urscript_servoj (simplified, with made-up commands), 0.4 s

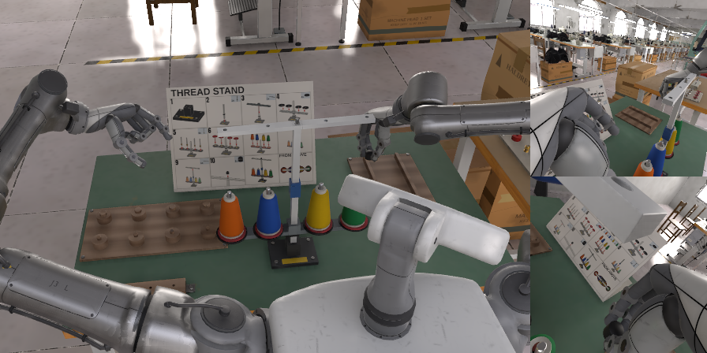R joints 105 73 -94 124 80 -51 59, 620 -157 256, -5 6 -100, 92 39 -2, 10, tips 16 38 134, 27 64 136, 6 63 135, -11 46 60. L joints 83 94 -65 93 157 -67 -7, 557 337 367, -33 -63 -70, -81 57 -14, 47, tips 12 -8 134, 16 -94 136, 7 -47 80, -11 -43 72. Torso joints 559. Base. Camera -358 210 1028, 76 -9 -64, -12 -99 -1
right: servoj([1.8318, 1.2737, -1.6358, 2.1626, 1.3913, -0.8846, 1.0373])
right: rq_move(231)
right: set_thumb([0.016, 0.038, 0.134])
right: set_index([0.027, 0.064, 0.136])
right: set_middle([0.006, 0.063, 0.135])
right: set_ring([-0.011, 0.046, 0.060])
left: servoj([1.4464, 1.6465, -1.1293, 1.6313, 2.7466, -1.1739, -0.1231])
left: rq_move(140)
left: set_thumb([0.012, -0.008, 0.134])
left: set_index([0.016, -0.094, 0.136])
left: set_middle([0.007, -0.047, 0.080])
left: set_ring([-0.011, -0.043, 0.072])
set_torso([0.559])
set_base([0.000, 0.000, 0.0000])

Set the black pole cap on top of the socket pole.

right: servoj([1.9907, 1.1342, -1.5693, 2.0262, 1.5701, -0.9764, 1.0282])
right: rq_move(255)
right: set_thumb([0.018, 0.062, 0.124])
right: set_index([0.023, 0.046, 0.128])
right: set_middle([0.006, 0.051, 0.130])
right: set_ring([-0.011, 0.045, 0.061])
left: servoj([1.4454, 1.6473, -1.1295, 1.6322, 2.7473, -1.1730, -0.1243])
left: rq_move(141)
set_base([0.000, 0.000, 0.0001])
